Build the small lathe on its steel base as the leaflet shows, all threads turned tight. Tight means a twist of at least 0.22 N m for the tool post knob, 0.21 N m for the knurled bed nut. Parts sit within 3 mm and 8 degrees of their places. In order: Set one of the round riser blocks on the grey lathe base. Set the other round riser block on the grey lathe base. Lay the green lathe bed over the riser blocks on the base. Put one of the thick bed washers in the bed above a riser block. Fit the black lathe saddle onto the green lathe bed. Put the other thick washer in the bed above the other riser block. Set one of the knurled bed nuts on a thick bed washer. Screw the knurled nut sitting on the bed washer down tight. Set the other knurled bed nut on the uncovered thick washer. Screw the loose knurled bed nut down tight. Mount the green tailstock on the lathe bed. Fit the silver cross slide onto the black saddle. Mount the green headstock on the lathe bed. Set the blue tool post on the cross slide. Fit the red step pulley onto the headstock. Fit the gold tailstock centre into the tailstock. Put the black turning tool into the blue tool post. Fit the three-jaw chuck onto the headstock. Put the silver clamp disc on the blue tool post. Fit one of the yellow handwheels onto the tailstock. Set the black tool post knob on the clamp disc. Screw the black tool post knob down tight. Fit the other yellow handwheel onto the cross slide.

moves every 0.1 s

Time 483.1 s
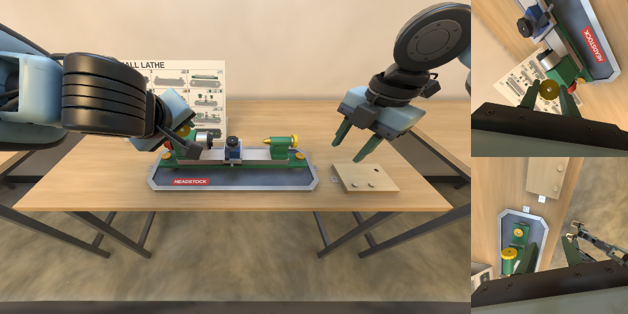C546 R566561321499600500545500411047e623507268 L470555331504571570419544461038e390506283 E500546

L549504470501523524500e551477520
L549510472501523524500e556480518
L548515476501523523500e558485516
L541526484500519520500e554497516
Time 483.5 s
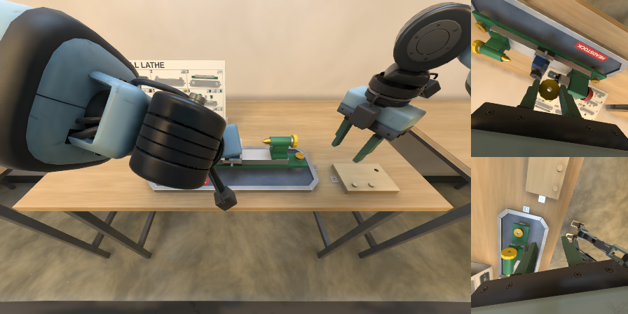C546 R566561321499600500545500411047e623507269 L491560320503571570401512492038e413498291 E500546

L533533492500516516500e546507515
L520534501500510509500e530513512
L508528507501504503500
L501517506
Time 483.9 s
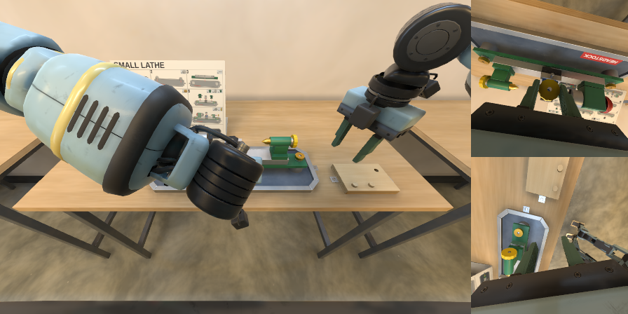C546 R566561321499600500545500411047e623507268 L498572320503571570400500504038e427502296 E500546

L500507503500500500500
hold
hold
hold
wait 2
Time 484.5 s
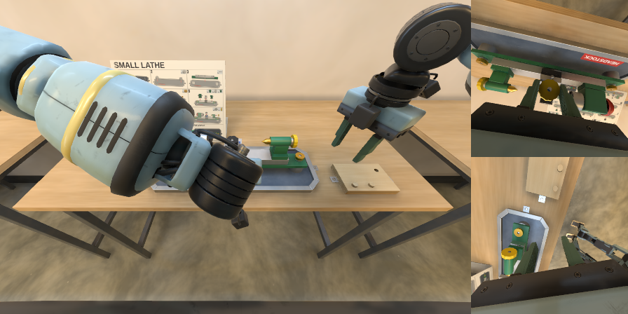C546 R566561321499600500545500411047e623507268 L498574321503571570400500504038e428503297 E500546

L499505501
L498512502
L498517504
L498518504500499500500
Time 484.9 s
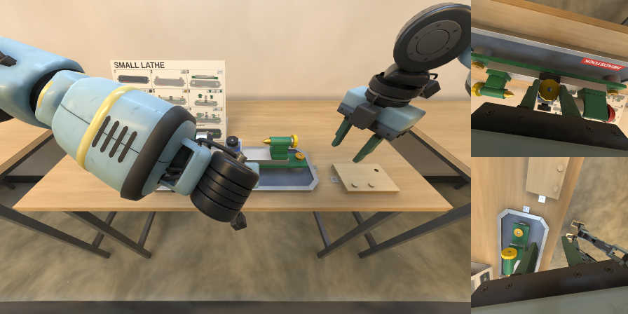C546 R566561321499600500545500411047e623507268 L497579322503571570400500504038e428506298 E500546

L498517505
L498515506e501507503
L499509508
L500503509
